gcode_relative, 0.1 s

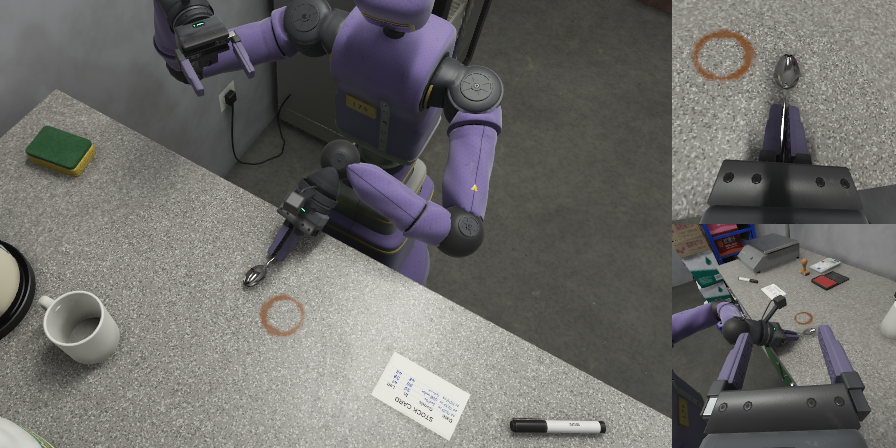R 342 -146 1144, 50 85 -17, 86 -51 1, 68. L 446 8 927, 81 -14 -57, -17 -99 0, 6. Camera 803 267 1786, -45 -21 -87, -50 86 6

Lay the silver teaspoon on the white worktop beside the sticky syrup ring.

T1 G91 G1 X3.5 Y1.1 Z-3.6 A-0.8 B-0.4 C1.0 S68.0
T2 G91 G1 X-1.6 Y0.0 Z8.3 A0.1 B0.1 C-1.0 S7.1
